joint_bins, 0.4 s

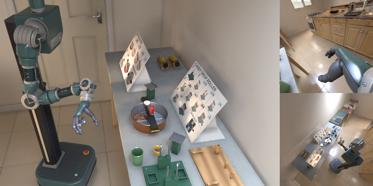R joints -8 9 -5 118 -49 -105 136, 388 -346 147, 54 -45 -71, -64 -77 -1, 75, tips 15 1 124, 24 92 125, 6 92 125, -10 40 66, -21 39 60. Torso joints 845. Base. Camera 812 -1260 1048, -15 80 -58, 98 18 0

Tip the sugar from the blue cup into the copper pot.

128 127 126 129 126 127 128 201 128 128 128 128 128 128 128 128 128 128 128 128 128 128 128 128 123 148 134
